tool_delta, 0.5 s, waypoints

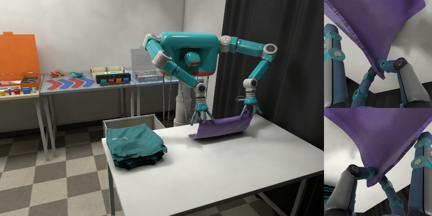R 273 654 1345, 12 95 -28, 35 -31 -89, 0, tips 0 -9 120, 83 0 119, 0 5 118, -75 0 122. L 628 654 1482, 10 95 -29, -34 30 89, 0, tips 0 6 120, 83 0 119, 0 -6 120, -85 0 117. Base. Camera 1615, 1 39 92, 100 -3 0

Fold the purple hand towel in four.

R500486466506500500499t500517488i503500499m500478483r500500500 L500513466494500500500t500484488i502500498m500526478r499500500 B500500500
